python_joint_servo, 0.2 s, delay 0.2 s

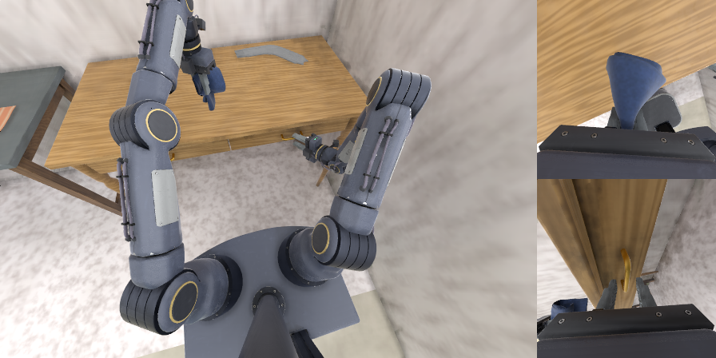R joints 21 46 -20 117 116 70 -84, 521 -273 722, 85 46 -26, -23 -12 -97, 34. L joints -23 64 6 15 -24 108 -15, 623 47 956, 0 0 -100, -56 -83 0, 13. Torso joints 349. Base. Camera 36 -18 1344, 46 -12 -88, -26 -97 0
right.servo_j([0.360, 0.806, -0.349, 2.039, 2.029, 1.216, -1.468])
right.gripper.move(0.034)
left.servo_j([-0.393, 1.110, 0.097, 0.265, -0.427, 1.892, -0.263])
left.gripper.move(0.013)
torso.move(0.349)
base.move(0.000, 0.000, 0.000)

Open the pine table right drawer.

right.servo_j([0.333, 0.839, -0.325, 1.998, 2.074, 1.185, -1.465])
left.servo_j([-0.393, 1.109, 0.097, 0.266, -0.427, 1.892, -0.262])
left.gripper.move(0.007)
